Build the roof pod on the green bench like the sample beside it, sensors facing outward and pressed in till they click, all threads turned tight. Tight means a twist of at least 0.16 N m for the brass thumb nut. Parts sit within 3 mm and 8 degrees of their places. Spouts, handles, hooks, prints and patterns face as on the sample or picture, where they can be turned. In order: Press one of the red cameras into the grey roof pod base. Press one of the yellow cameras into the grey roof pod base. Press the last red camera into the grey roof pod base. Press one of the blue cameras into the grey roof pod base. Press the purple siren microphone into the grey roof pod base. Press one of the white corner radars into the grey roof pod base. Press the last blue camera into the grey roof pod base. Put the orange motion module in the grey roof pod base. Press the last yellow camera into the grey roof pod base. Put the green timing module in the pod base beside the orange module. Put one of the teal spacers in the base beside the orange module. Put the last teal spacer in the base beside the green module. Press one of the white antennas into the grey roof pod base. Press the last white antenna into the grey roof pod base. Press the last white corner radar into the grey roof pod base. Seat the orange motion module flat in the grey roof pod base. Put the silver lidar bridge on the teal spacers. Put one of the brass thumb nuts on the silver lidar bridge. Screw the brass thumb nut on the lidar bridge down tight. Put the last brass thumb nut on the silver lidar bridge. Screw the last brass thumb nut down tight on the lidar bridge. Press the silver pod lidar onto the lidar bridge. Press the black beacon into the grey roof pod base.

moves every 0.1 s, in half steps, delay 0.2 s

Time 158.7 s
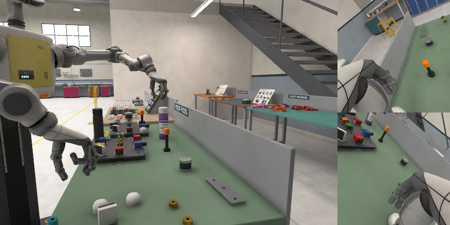C508 R436563388501600501579499561041t514522634i526579635m506579636r489543571e339478350 L486524560500600500419500559045t514480634i526419636m507418636r489457571e406456639

R498514409
R496516432499502501500
R498512458
R497506479
R498500493499500499500
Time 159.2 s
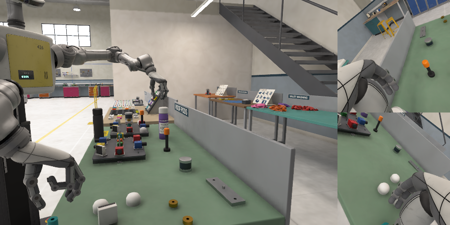C508 R435567361500600501580500560041t514522634i526579635m506579636r489543571e338480350 L486524560500600500419500559045t514480634i526419636m507418636r489457571e406456639

hold
hold
hold
hold
hold
R499498504
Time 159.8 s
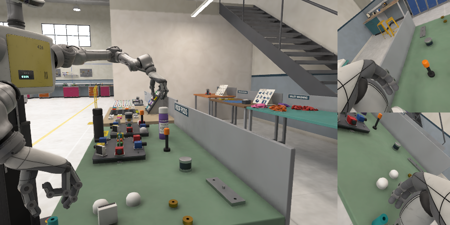C508 R436568359500600500580500560041t514522634i526579635m506579636r489543571e338480350 L486524560500600500419500559045t514480634i526419636m507418636r489457571e406456639

hold
hold
R499514501t500501500i500499500m500499500
R499532501t501504500i500496500m500495500
R499540501t501505500i500495500m500494500e519520506
R497538500499500501500t501505500i500495500m500494500e517522508
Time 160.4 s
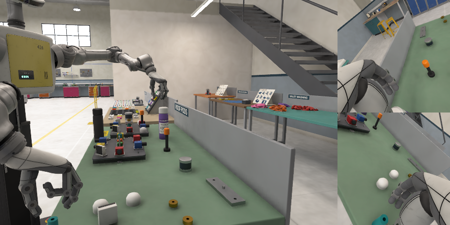C508 R436570360500600500580500560040t514523634i526578635m506578636r489543571e339483351 L486524560500600500419500559045t514480634i526419636m507418636r489457571e406456639

R499528501t501504500i500495500m500494500e513520506
R497518500500500500500t501504500i500495500m501494500
R497508500t501504500i500495500m501494500
Rt501504500i500495500m500494500
Rt501504500i500495500m500494500
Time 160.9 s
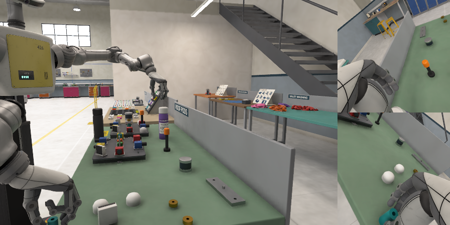C508 R436578360499600500580500560023t515530634i526570636m507568636r489543571e341486352 L486524560500600500419500559045t514480634i526419636m507418636r489457571e406456639

R499498501t501504500i500494500m500494499
Rt500499500i500494500m500499499
Ri499494500
Ri499494500
Rt501506499i499498499m500497499
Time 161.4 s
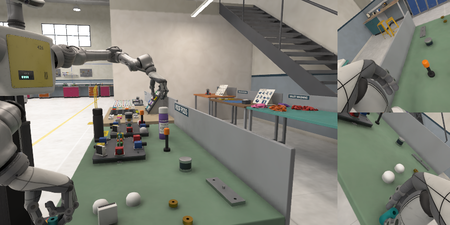C508 R436579360499600500580500560015t515532635i526563636m507563636r489543571e341486352 L486524560500600500419500559045t514480634i526419636m507418636r489457571e406456639

Rt501512497i499497498m500495498r500500498
Rt501514497r500500497
Rt501510498r500500497
Rt501511497i499495498m499495498r500500497
R499496501t501512497i499493498m499494498r500500497
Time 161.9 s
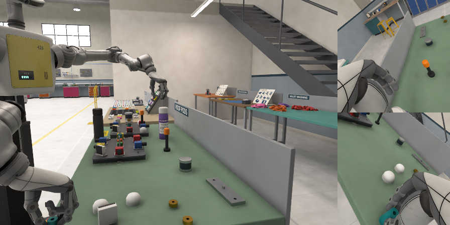C508 R436579360499600500580500560012t516533634i526561636m507562635r489543570e341486352 L486524560500600500419500559045t514480634i526419636m507418636r489457571e406456639

R499486504t501512497r500500497
R498474511t501512497r500500497
R501466538500502500500t500512497r500501497
R502462566500504500500t500512496r500501497
R504464589500506500500t500513496m500494497
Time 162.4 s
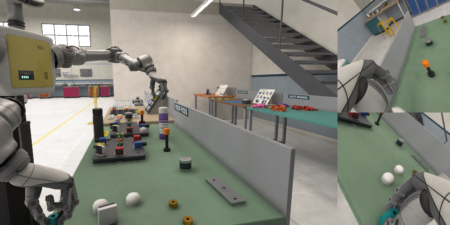C508 R436576361499600500580500560012t516533634i526560636m507562635r489543565e340484351 L486524560500600500419499559045t514480634i526419636m507418636r489457571e406456639

R504468600500506500500t501514496i498493497m500493497r500501498
R505472606501506499500t501516495i498492496m500492496
R505474606501506499500t501517495r500501499
R503474605503506500500t501517495i498492497r500502499
R503474605503506500500t501517495
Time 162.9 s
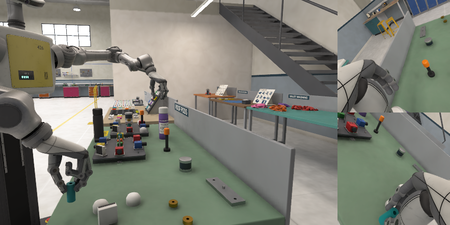C508 R437567387499600500583501555011t516534634i526560635m507562635r489545561e340481351 L486524560500600500419499559045t514480634i526419636m507418636r489457571e406456639

R505474606500506500500t501517495
R506474604500506500500t500517495
R503476605500506500500t500517495
R503476605501506499500t500516495m499492496e547542526
R505476606501506499500t500516495
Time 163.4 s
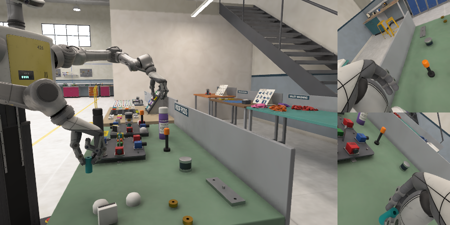C508 R439561412499600500586501551011t516534634i526560635m507562635r489547560e345489353 L486524560500600500419500559045t514480634i526419636m507418636r489457571e406456639

R503478605500504500500t500516495
R503480605500504500500t500517495
R506480604501506499500t500517495
R505482606501506499500t500516495
R503484605500506500500t500516495
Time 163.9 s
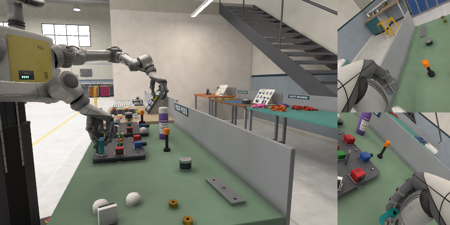C508 R440554444499600500589500546011t516534634i526560635m507561635r489547560e363504365 L486524560500600500419499559045t514480634i526419636m507418636r489457571e406456639

R503484605500506500500t500516495
R505486606500506500500t500516495e574528577
R505488606500504500500t500516495e574520582
R503490605500504500500t500516495
R501494598501506499500t499516495
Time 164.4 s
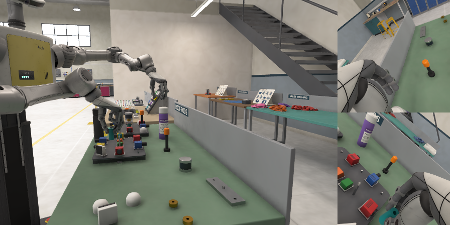C508 R442551473499600500591501541011t516534634i526560635m507561635r489547560e382513385 L486524561500600500419500559045t514480634i526419636m507418636r489457571e406456639

R502496585t499516495
R501504559500504500500t499516495
R499508534t499514496i499494498m500493497
R498506514t498511497i499495499m500494498
Rt498511497
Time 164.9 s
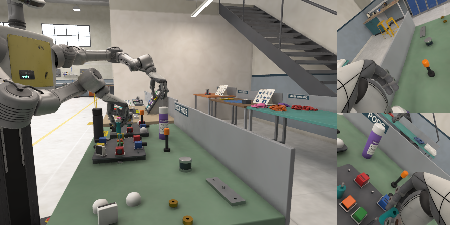C508 R443550494499600500593501537011t516534634i526560635m507561635r489547560e392518401 L486524561500600500419500559045t514480634i526419636m507418636r489457571e406456639

Rt498511497
Rt498511497i499494498
Rt498511497
Rt498511497m499494497
Rt498512497i498495498
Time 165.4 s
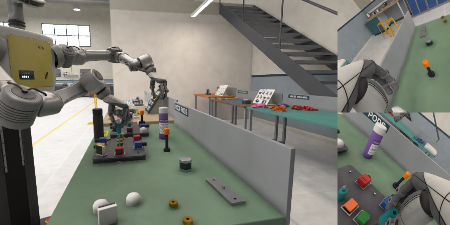C508 R443551496499600500593501537012t516533634i526561636m507562635r489547560e392519403 L486524560500600500419500559045t514480634i526419636m507418636r489457571e406456639

R497498497t498512497
Rt498512497
R497498497t498512497
Rt498512496
Rt498512496
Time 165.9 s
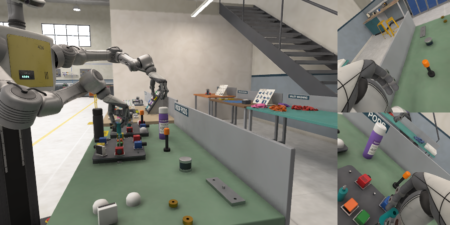C508 R443551496499600500593501537012t516533634i526561636m506562635r489547560e392519403 L486524561500600500419500559045t514480634i526419636m507418636r489457571e406456639

R499502499500500497500t498512497
R497506497498500496500t498511497
R496510496498500496500t498511497
R497514497t498512497
R499514499t497512497
